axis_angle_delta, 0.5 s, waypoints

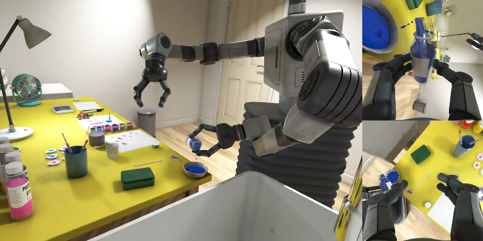R 568 261 220, -1 53 -85, 100 -5 -5, 60, tips 0 -39 145, 12 38 146, -12 38 147. L 400 254 81, 94 3 -34, 34 -18 92, 36, tips 0 27 145, 12 -26 146, -12 -26 146. Camera 365 1015 404, 11 -95 -30, -99 -14 6

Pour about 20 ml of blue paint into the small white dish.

right gripper: 6.0; thumb: 0.0 0.0 0.0; index: 0.0 0.1 0.0; middle: 0.0 0.0 0.0
left position: -0.2 0.6 1.5; rotation: 0.97 0.25 0.02 19.6; gripper: 2.2; thumb: 0.0 -2.5 -0.9; index: 0.0 1.8 -0.6; middle: 0.0 1.9 -0.6
